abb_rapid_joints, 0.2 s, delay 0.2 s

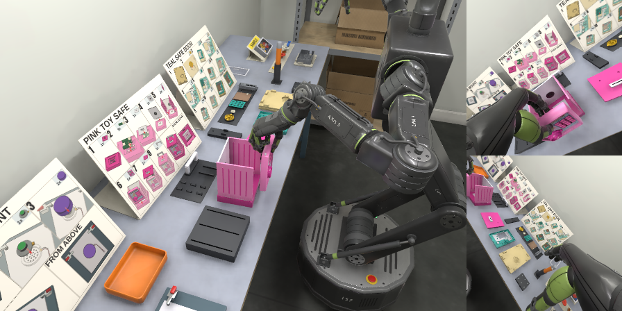R joints 79 86 -27 129 -71 96 -154, 300 -305 384, 1 0 -100, 92 39 1, 96, tips 15 -12 123, 21 106 124, 4 106 125, -13 107 122, -28 104 102. L joints 121 96 -114 133 67 -70 45, 377 369 196, -1 0 -100, -100 -8 1, 18, tips 15 -31 125, 24 -63 125, 6 -63 125, -10 -41 59, -21 -41 53. Torso joints 414. Base. Camera 187 1210 880, 25 -73 -64, -95 -32 -1
T_ROB_R: MoveAbsJ [79.5,85.7,-26.5,128.8,-71.1,96.4,-154.2], vmax, fine, tool0;
T_ROB_R: g_MoveTo 96.0;
T_ROB_R: Set_thumb [15.0,-12.0,123.1];
T_ROB_R: Set_index [21.1,105.7,124.2];
T_ROB_R: Set_middle [4.0,106.3,125.3];
T_ROB_R: Set_ring [-12.5,106.7,121.6];
T_ROB_R: Set_little [-28.1,104.4,102.2];
T_ROB_L: MoveAbsJ [120.6,96.2,-114.2,132.8,66.8,-69.8,44.9], vmax, fine, tool0;
T_ROB_L: g_MoveTo 17.5;
T_ROB_L: Set_thumb [15.5,-30.6,124.8];
T_ROB_L: Set_index [23.9,-63.1,125.4];
T_ROB_L: Set_middle [6.5,-63.1,125.1];
T_ROB_L: Set_ring [-9.8,-41.0,58.5];
T_ROB_L: Set_little [-21.4,-41.2,52.9];
Set_torso [413.9];
Set_base [0.0,0.0,0.0];

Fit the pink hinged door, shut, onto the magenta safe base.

T_ROB_R: MoveAbsJ [79.4,85.8,-26.5,128.9,-71.1,96.3,-154.2], vmax, fine, tool0;
T_ROB_L: MoveAbsJ [116.9,96.7,-116.8,133.0,61.9,-65.4,46.8], vmax, fine, tool0;
T_ROB_L: g_MoveTo 3.0;
T_ROB_L: Set_thumb [15.3,-37.6,122.6];
T_ROB_L: Set_index [22.8,-60.1,124.6];
T_ROB_L: Set_middle [6.3,-59.9,124.0];
T_ROB_L: Set_ring [-9.9,-41.2,58.4];
T_ROB_L: Set_little [-20.7,-40.8,53.4];
